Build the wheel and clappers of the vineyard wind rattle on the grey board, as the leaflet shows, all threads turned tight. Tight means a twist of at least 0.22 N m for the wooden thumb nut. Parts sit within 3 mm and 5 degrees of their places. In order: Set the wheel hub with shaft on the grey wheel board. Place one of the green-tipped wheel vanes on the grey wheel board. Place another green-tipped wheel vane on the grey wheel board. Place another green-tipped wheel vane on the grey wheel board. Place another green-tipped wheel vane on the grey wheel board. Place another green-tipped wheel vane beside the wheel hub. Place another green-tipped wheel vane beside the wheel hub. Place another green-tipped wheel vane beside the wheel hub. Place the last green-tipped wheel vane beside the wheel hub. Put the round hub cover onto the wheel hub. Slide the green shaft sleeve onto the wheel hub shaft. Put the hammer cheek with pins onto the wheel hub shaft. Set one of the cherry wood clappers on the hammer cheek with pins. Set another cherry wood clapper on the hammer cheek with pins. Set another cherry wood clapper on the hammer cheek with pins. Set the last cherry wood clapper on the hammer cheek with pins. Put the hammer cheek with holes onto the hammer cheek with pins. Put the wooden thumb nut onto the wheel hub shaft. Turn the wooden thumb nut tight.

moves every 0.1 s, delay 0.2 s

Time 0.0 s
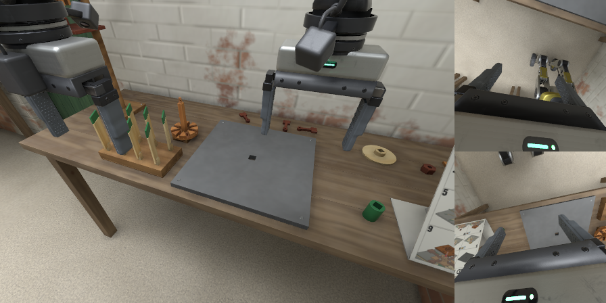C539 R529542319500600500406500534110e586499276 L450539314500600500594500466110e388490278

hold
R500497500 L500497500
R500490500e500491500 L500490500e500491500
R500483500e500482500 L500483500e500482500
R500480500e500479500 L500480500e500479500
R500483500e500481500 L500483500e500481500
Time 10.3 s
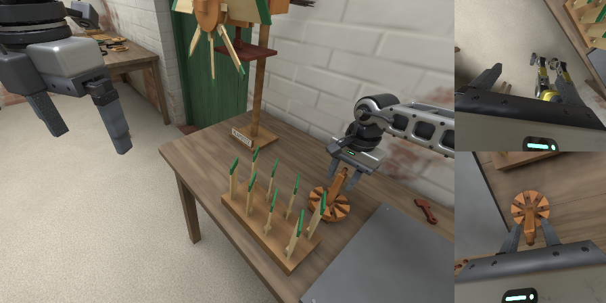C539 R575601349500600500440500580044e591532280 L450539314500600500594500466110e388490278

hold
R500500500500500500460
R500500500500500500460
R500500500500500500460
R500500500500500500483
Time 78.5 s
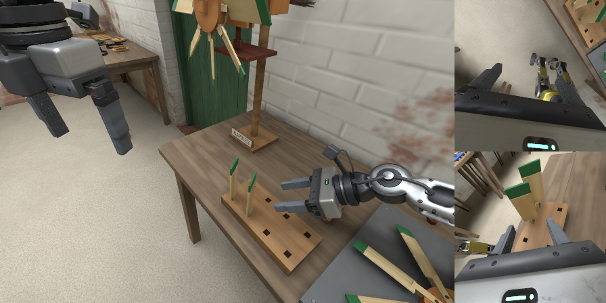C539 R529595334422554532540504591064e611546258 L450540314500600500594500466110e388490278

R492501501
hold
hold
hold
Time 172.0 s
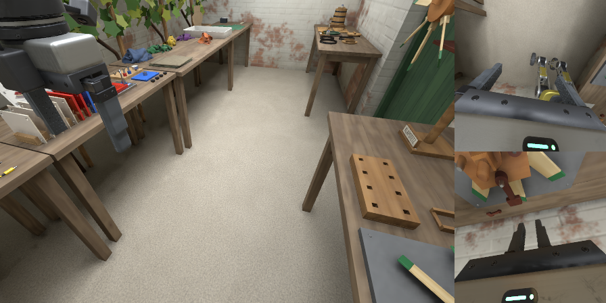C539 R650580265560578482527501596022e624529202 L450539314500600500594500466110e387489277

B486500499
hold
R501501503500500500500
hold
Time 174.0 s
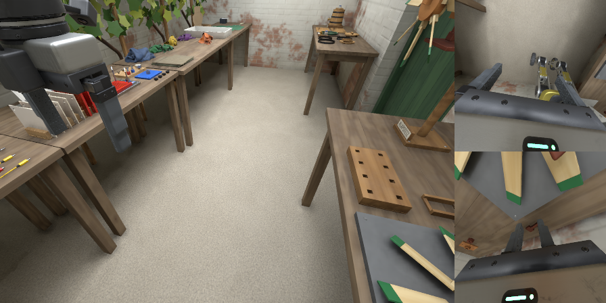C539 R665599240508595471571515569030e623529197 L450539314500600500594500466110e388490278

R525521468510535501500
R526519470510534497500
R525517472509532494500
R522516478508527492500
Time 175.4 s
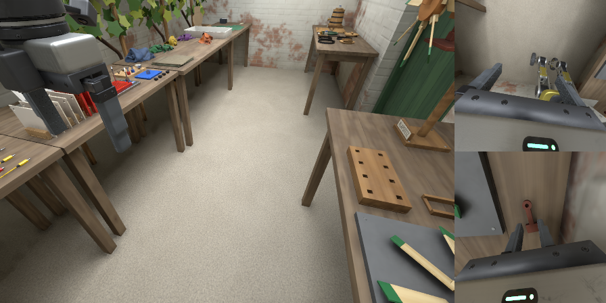C539 R685618216500600500599500487030e623532196 L450539314500600500594500466110e388490278

R500499501
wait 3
R500509500500501499500
R500517500
R500520501
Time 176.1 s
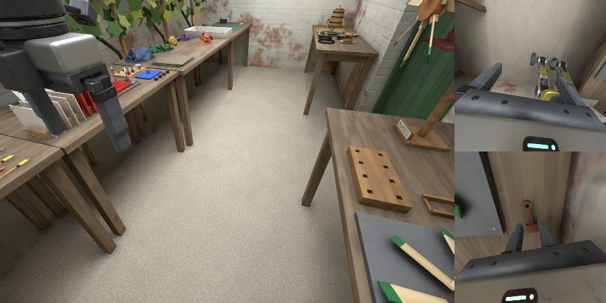C539 R685618216500600500599500487030e623532196 L450539314500600500594500466110e388490278

R500519501
R500516500
R500512499
R500507500
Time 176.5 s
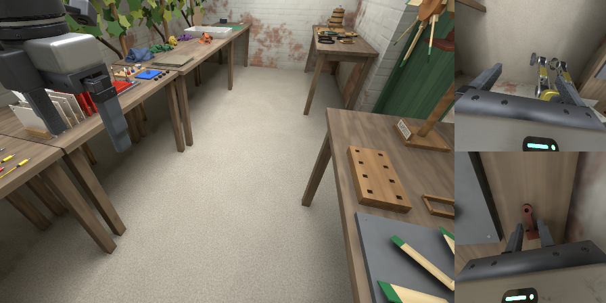C539 R685625216500600500599500486030e624535200 L450539314500600500594500466110e388490278

hold
hold
R500500500500500500470
hold
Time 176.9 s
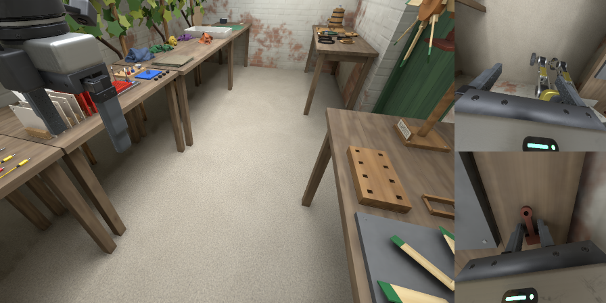C539 R685629216500600500599500486030e624537202 L450539314500600500594500466110e388490278

hold
hold
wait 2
R500490500
R499479501500501500500
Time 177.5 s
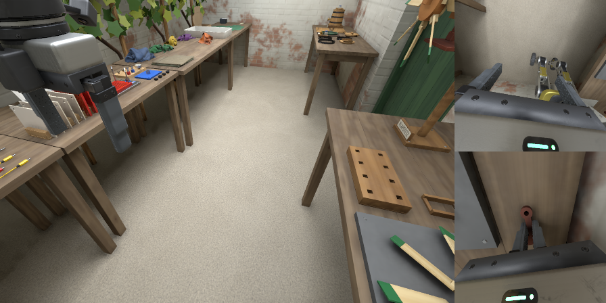C539 R685629216500600500599500486011e624537202 L450539314500600500594500466110e388490278

R497475506500504500500
R493476512500507500500
R485474519500512501500
R478471525500518501500
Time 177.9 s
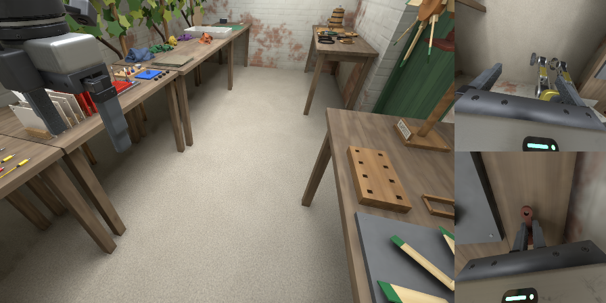C539 R684623217501600500599499484011e623533197 L450539314500600500594500466110e388490278

R471469531500522500500
R467469534500525500500e493496482 Le500500500
R464470536500527500500
R462471538501528501500
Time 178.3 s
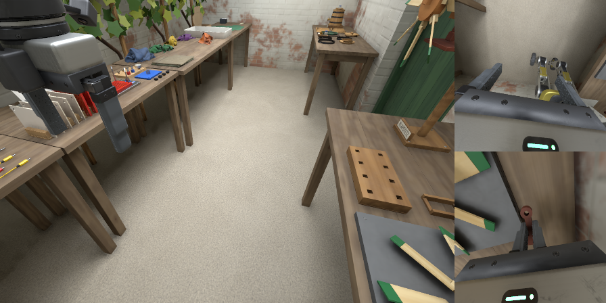C539 R677611226500600500593499463011e621528189 L450539314500600500594500466110e388490278

R461473537500528501500
R461475537500528501500
R460477538500528501500
R459478538500529501500
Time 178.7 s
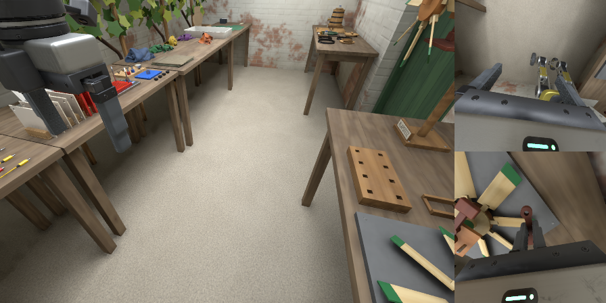C539 R659596244501600500567499426011e619527185 L450539314500600500594500466110e388489278

R458480538500529501500
R457483538500529501500
R456487538500530500500
R457491537501529500500
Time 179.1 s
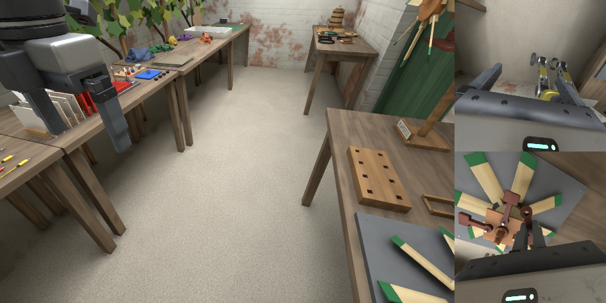C539 R641586261500600500530499405011e622528192 L450539314500600500594500466110e388489278

R460498532501526501500
R465507526500523501500
R474515518500516500500e503502521
R483519509500510500500
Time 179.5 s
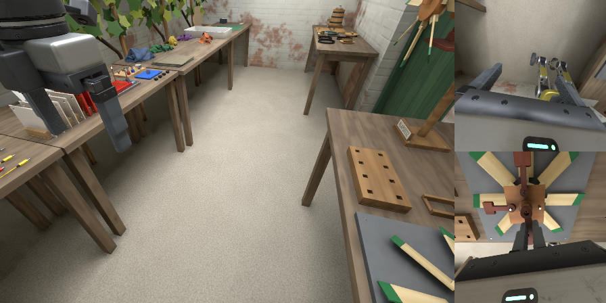C539 R624582276501600500493500400011e625530205 L450539314500600500594500466110e388490278

R492515503
R497510500
R499505500
R500502500500501500500
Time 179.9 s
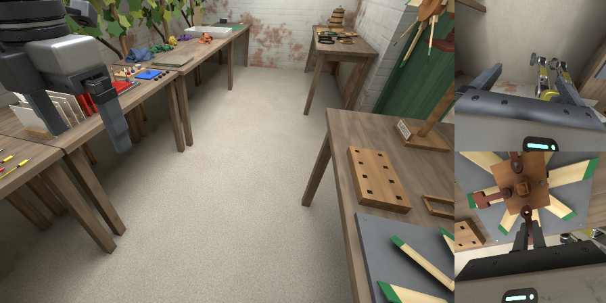C539 R614589282500600500471500404011e626531211 L450539314500600500594500466110e388490278

hold
hold
hold
hold
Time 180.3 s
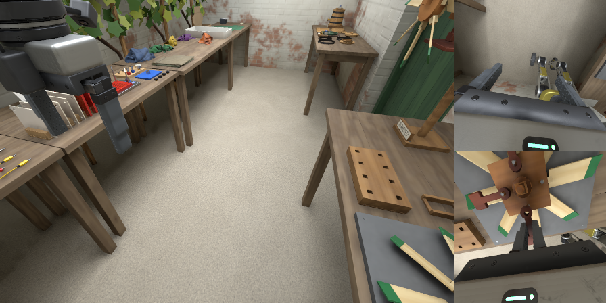C539 R613591282500600500470500405011e626531211 L450539314500600500594500466110e388490278

hold
R500505498500498501500
R500509497500496502500
R500509498
R500508500
R500507500
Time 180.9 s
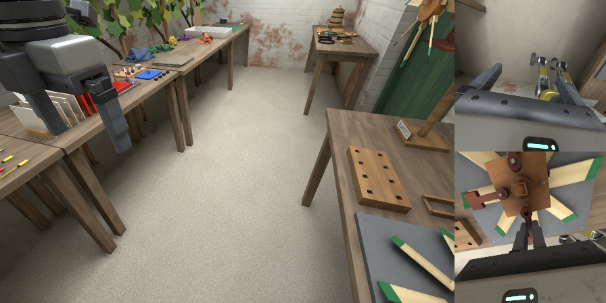C539 R613593282499600500473499404011e626532211 L450539314500600500594500466110e388490278

R500507500
R500507500
R500507500
R500507500
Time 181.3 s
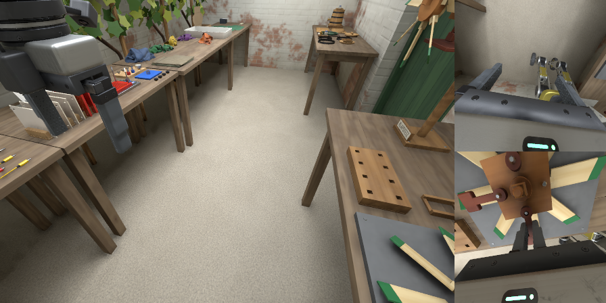C539 R613596282498600500474499404011e626532211 L450539314500600500594500466110e388490278

R500506500
R500504500
hold
hold
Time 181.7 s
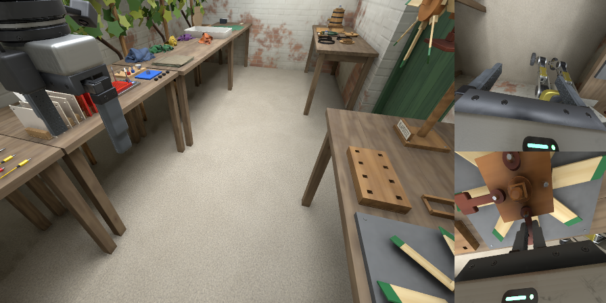C539 R614599282499600500473499404011e626533211 L450539314500600500594500466110e388490278

hold
hold
R500501500500500500511
hold
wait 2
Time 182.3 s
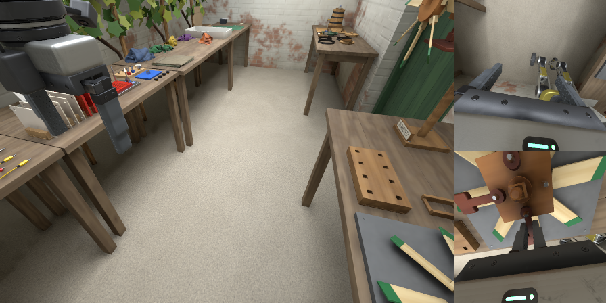C539 R614599282499600500473499404012e626533211 L450539314500600500594500466110e388490278

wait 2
R500494500
R500485500
R502477502
R505473505
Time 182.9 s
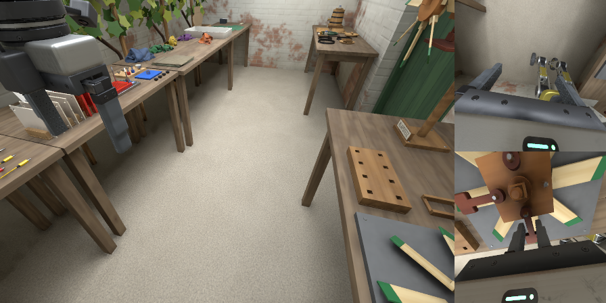C539 R614598282499600500473499404022e626533211 L450539314500600500594500466110e388490278

R510473511
R516476517
R517480518
R514486515
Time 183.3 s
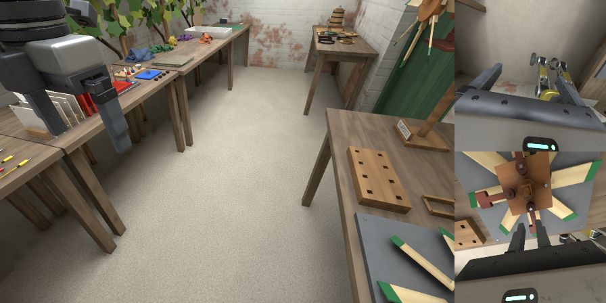C539 R615588283499600500473500404022e626531213 L450539314500600500594500466110e388490278

R509492509
R504497504
hold
hold
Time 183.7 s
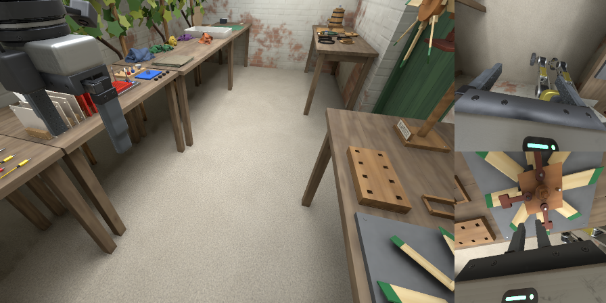C539 R622580290499600499473499404022e626531219 L450539314500600500594500466110e388490278

hold
B504500501
B515500503
R500501501 B530500507
B544500510
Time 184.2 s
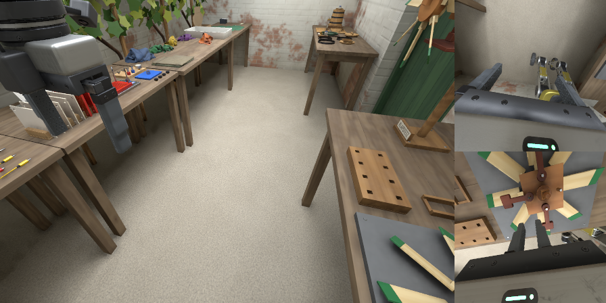C539 R622580291499600500473500404022e626531219 L450539314500600500594500466110e388490278

B553501512
B555501512
B552501512
B544500510
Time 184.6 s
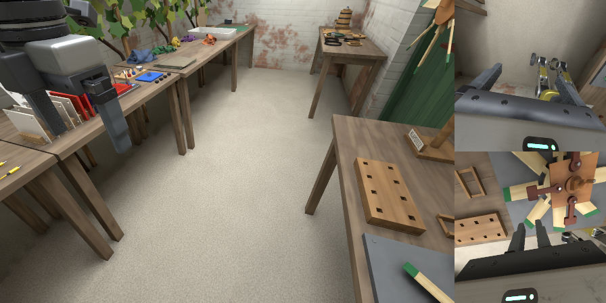C539 R622580291499600500473500404022e626531219 L450539314500600500594500466110e387490278

B531500507
B515500504
B502500499
R499499498501500500500 B496500490
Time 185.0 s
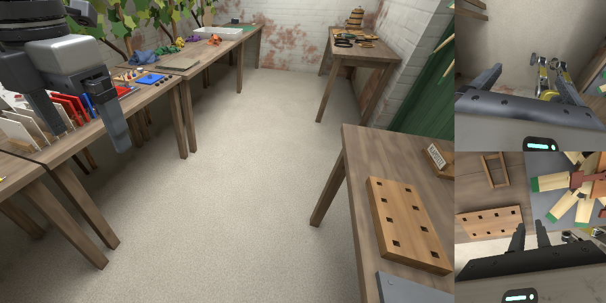C539 R622581290499600499473499404022e626531218 L450539314500600500594500466110e387490277

R500500499 B493500481
B491500472
R500500499 L501500500 B490500463
B488501455
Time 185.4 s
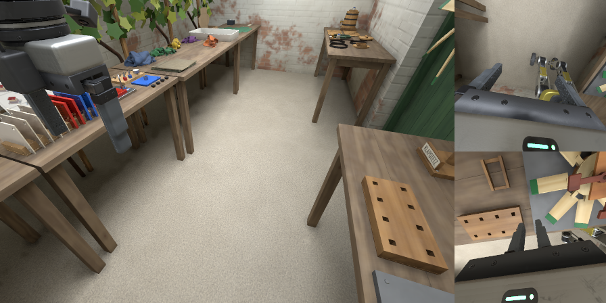C539 R622580291499600500473500404022e626531217 L450539314500600500594500466110e388490279

R501500499 B485501447
B483501441
B481501435
B480501430
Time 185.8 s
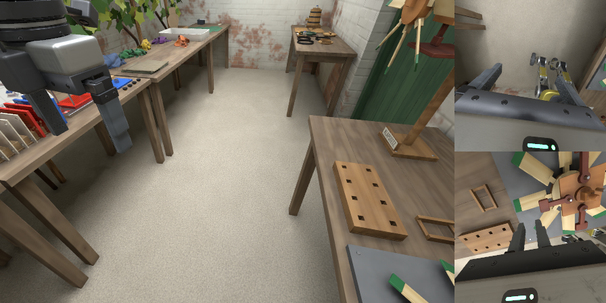C539 R622580290499600500473500404022e626531218 L450539314500600500594500466110e388489278

L500500500 B479502426
R500500499 B478502424
B477502422
L500500500 B477502421
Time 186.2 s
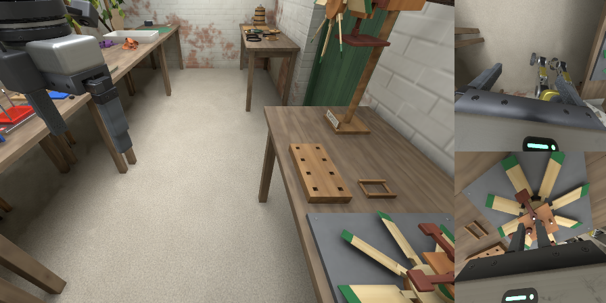C539 R622580290499600500473500404022e626531218 L450539314500600500594500466110e388489278

B478502421
B478501423
B479501426
B480501429
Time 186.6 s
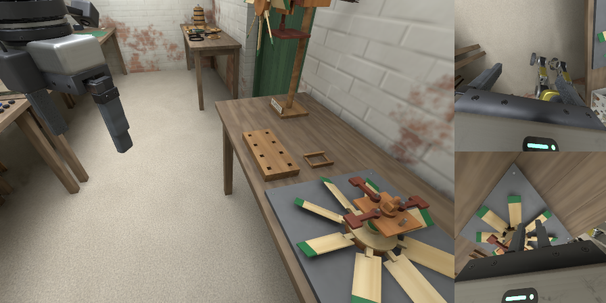C539 R622580290499600500473500404022e626531218 L450539315500600500594500466110e388489278

B481501434
B482501440
R500500501 B484501447
B487501454
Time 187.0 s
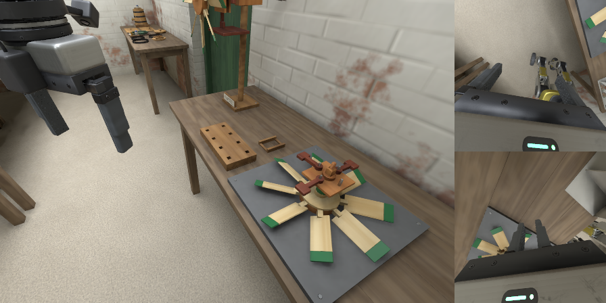C539 R622580290499600500473500404022e626531218 L450539315500600500594500466110e388489278

B489501462
B492500471
R499500501 L499500500 B494500480
L499500500 B497500489
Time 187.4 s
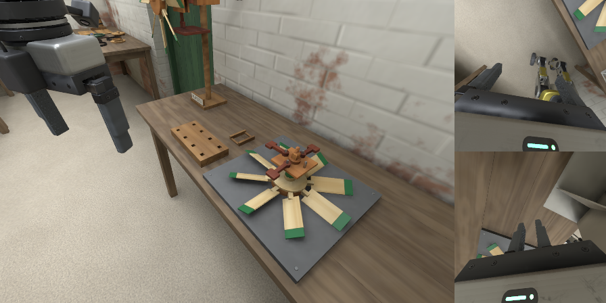C539 R622581290499600500473500404022e626531218 L450539315500600500594500466110e388489278

B503500497
B516500500
B531500501
B542500500
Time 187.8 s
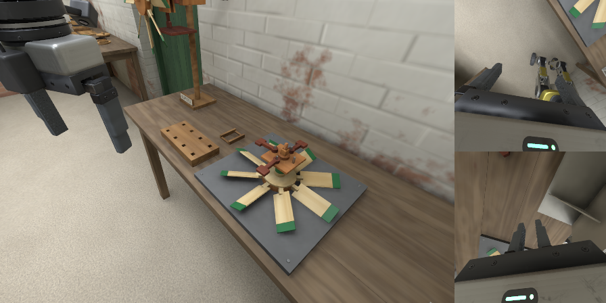C539 R622580291499600500473500404022e626531219 L450539314500600500594500466110e388490278

B545500500
B539500500
B526500500
hold
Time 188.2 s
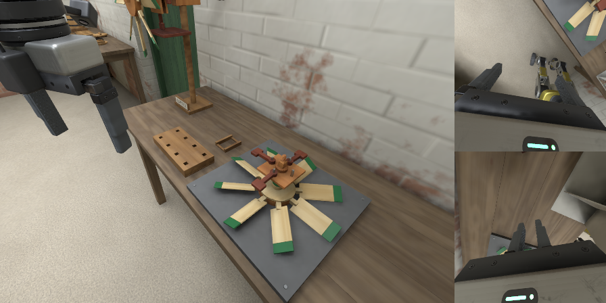C539 R622581290499600500473500404022e627531221 L450539314500600500594500466110e388490280

R499498498
hold
hold
hold
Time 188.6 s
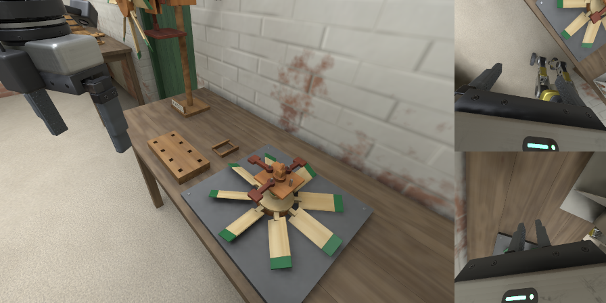C539 R622580290499600500473500404022e626531219 L450539314500600500594500466110e388490278

hold
hold
R503499494500496501500
R507499488499492503500
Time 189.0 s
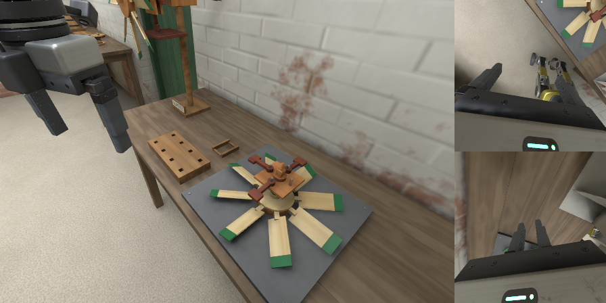C539 R622580291499600500473500404022e626531219 L450539314500600500594500466110e388490278

R511504481498487505500
R515510477499482507503
R519515473500476509500
R520518471501472511500
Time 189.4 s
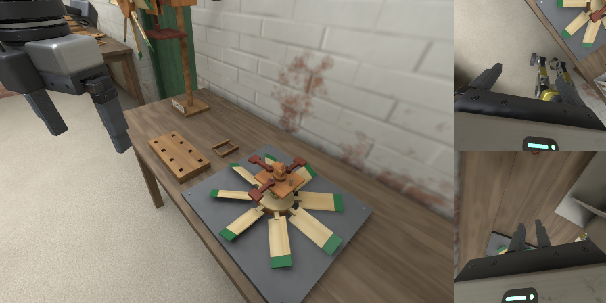C539 R625581286495600498485497401022e626531215 L450539314500600500594500466110e388490278

R520519471503470511500
R519519472505468511500
R518518473507468511500
R518517474508469511500
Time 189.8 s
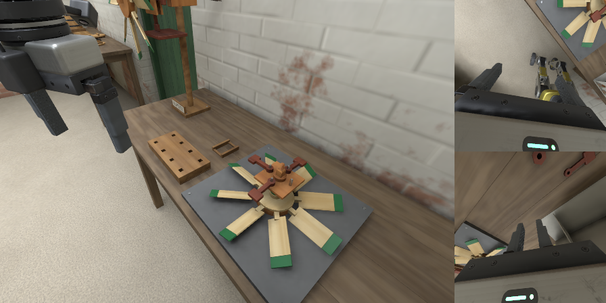C539 R633588273480598495526500403025e625531206 L450539314500600500594500466110e388490278

R518516475510469510500
R517516476513469510500
R516515477515470508500
R515515478516470507500
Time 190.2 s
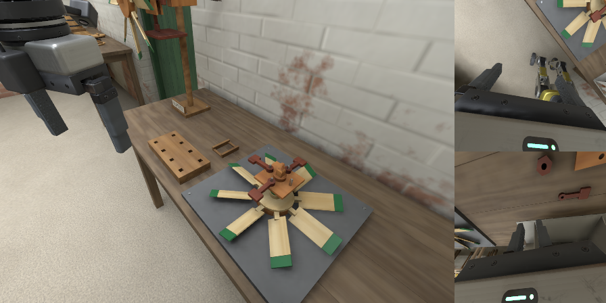C539 R641596261466594494566519427025e625532203 L450539314500600500594500466110e388490278

R515515479517470505500
R516515480518470504500
R516515479519470502500
R515516480520470500500
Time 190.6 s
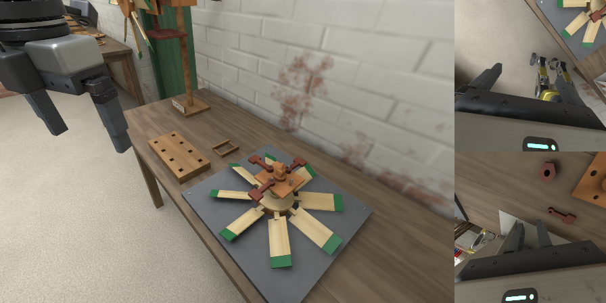C539 R648603251457590499586540470025e624532201 L450539314500600500594500466110e388490278

R514515481520470498500
R513515483519471497500
R511515485516476496500
R508514489512481495500
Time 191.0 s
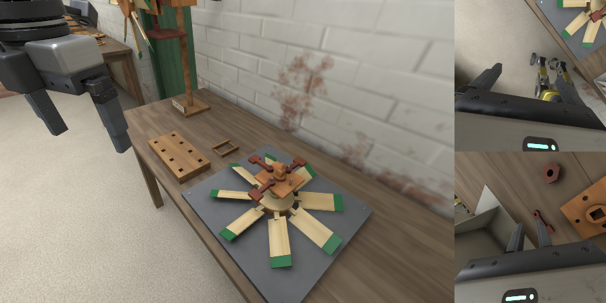C539 R655610243455589506588542523025e624534201 L450539314500600500594500466110e388490278

R505512492508486496500
R502509495505491498500
R500506498502496499500
hold
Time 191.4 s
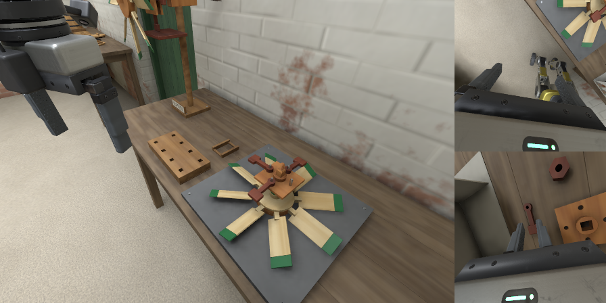C539 R659616237458590511578530555025e624535201 L450539314500600500594500466110e388490278

hold
hold
hold
R496507501501500500500
R492515502
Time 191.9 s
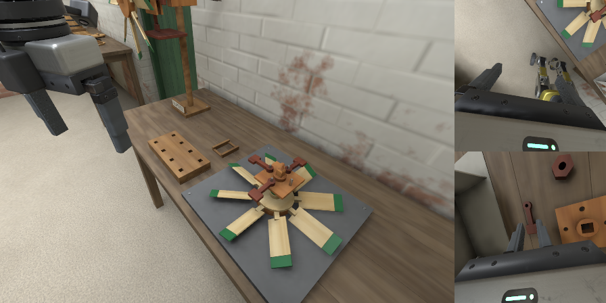C539 R659617237459590511576528559025e624536201 L450539314500600500594500466110e388490278

R491518502
R491517502
R493515501
R495511501
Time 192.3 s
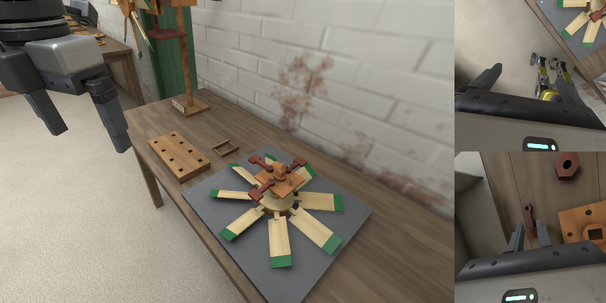C539 R656623237459590512576527559025e624537201 L450539314500600500594500466110e388490278

R497506501
hold
hold
R500500500500500500475
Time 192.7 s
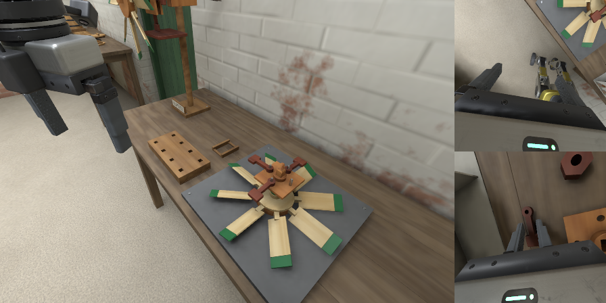C539 R654627238459590512576527559025e624538202 L450539314500600500594500466110e388490278

hold
hold
hold
hold
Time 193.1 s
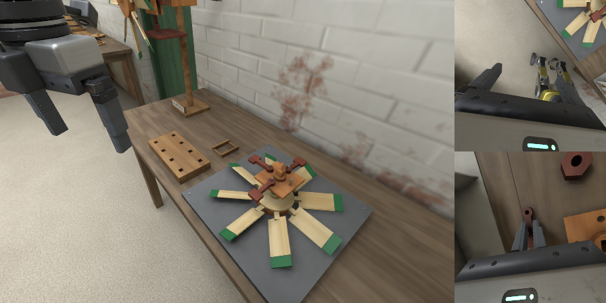C539 R654627238459590512576527559012e624538202 L450539314500600500594500466110e388490278

hold
R500492499
R500484500
R495485506499500501500
R489489513499499502500
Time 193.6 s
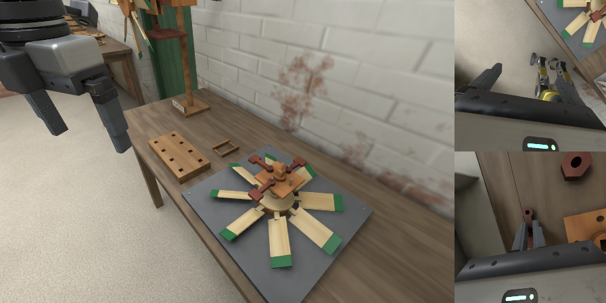C539 R654626238459590512576527559011e624537201 L450539314500600500594500466110e388490278

R482492522498499503500
R475494528497499503500
R468494536496499502500
R464492541496499502500
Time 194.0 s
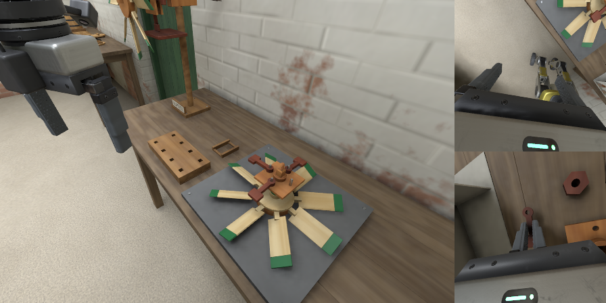C539 R649621243456589510575530559011e624535200 L450539314500600500594500466110e388490278

R462491543497498501500e503502515
R462491542497498500500e503501518
R461490543498498499500
R460489542498498498500
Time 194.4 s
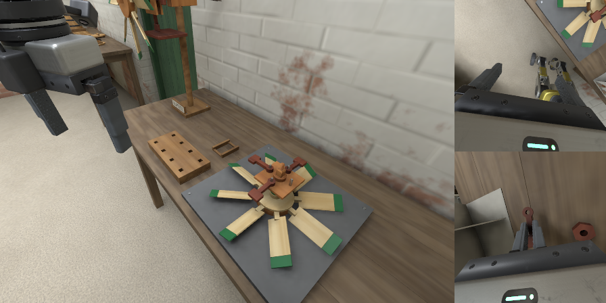C539 R634617261454589503573535559011e625536204 L450539314500600500594500466110e388490278

R461488542499499497500
R461487542500499497500
R460486541501499496500
R460486540502499495500
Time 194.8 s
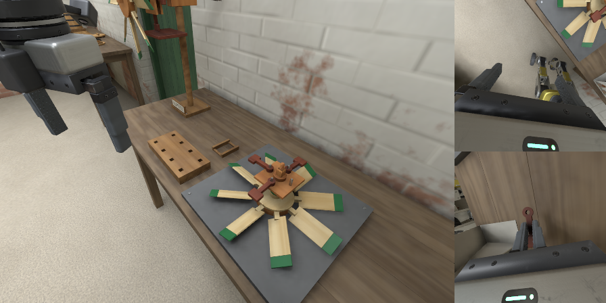C539 R616612280457590499572535560011e625538214 L450539314500600500594500466110e388489278

R460485540503500495500
R459484540503500495500
R458484538504500495500
R458484537505500496500
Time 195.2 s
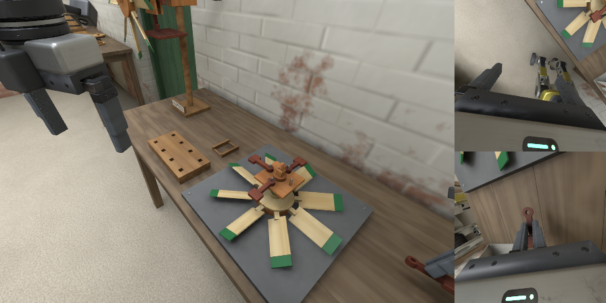C539 R599606298464593501574528561011e624539227 L450539314500600500594500466110e388490278

R458483537506501496500e488495538
R457482536506501496500
R456482535507501496500
R455483535507501496500
